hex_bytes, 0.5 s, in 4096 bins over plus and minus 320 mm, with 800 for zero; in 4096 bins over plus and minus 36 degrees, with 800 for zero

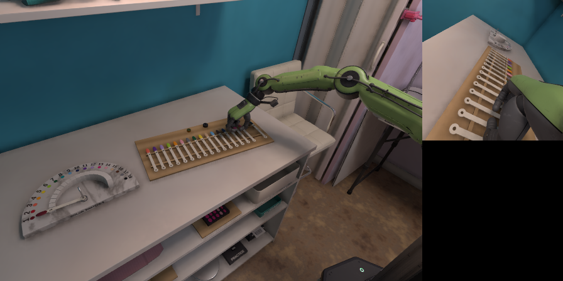R 135 615 807, -1 100 -2, -94 -2 -33, 5, tips 17 32 107, 18 62 108, 7 43 75, -10 40 67. Base. Camera 659, 3 64 77, 100 -4 0

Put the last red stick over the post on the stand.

800800800800800800F1780080080080080080080080080080080080074C803782
